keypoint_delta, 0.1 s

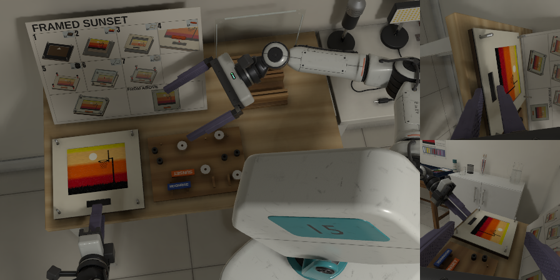R -71 1149 550, -86 32 -40, -42 0 91, 128. L -280 1300 339, -11 56 82, -7 -83 55, 26. Base. Camera 2131, 0 92 38, 100 0 0

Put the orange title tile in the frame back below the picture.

R501497501501504501501504501 L500498498 B500500500
